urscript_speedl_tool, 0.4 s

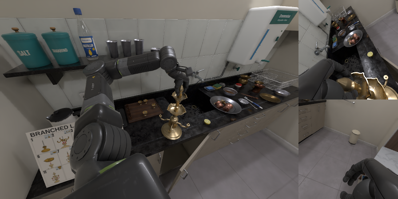R 487 444 -643, -9 94 32, 96 0 29, 19, tips 15 30 124, 23 64 125, 7 64 125, -10 40 66, -22 39 59. L 168 311 461, 0 100 0, -84 0 -54, 14, tips 20 -32 124, 24 -64 125, 6 -58 124, -10 -43 56, -22 -42 51. Base. Head 57 38. Camera 665, 0 62 79, 100 0 0

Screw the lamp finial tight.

speedl(in_tool([0.000, 0.000, 0.000, 0.00, 0.00, 0.00]), a=5) # right
rq_move(204) # right
set_thumb([0.000, 0.000, 0.000]) # right
set_index([0.000, 0.000, 0.000]) # right
set_middle([0.000, 0.000, 0.000]) # right
set_ring([0.000, 0.000, 0.000]) # right
set_little([0.000, 0.000, 0.000]) # right
speedl(in_tool([0.001, -0.001, 0.000, 0.00, -0.01, 0.46]), a=5) # left
rq_move(255) # left
set_thumb([-0.003, 0.001, 0.002]) # left
set_index([-0.001, 0.004, -0.002]) # left
set_middle([0.000, -0.001, 0.002]) # left
set_ring([0.000, 0.000, 0.000]) # left
set_little([0.000, 0.000, 0.000]) # left
set_base([0.000, 0.000, 0.000])
set_head([0.00, 0.00])
